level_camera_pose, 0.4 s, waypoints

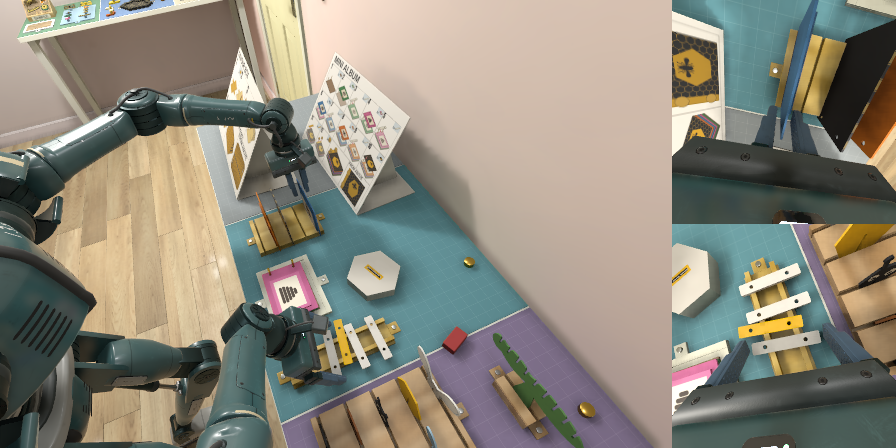R -59 683 274, 55 82 14, 25 0 -97, 103. L -139 636 683, 9 99 -6, -92 7 -38, 21. Base. Camera 711, -5 75 66, 100 7 0
R485671319555582514525500403103 L465659421509599494408507462021 B500500500

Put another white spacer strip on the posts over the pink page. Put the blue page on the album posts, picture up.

R485671319555582514525500403091 L465659421509599494408507462000
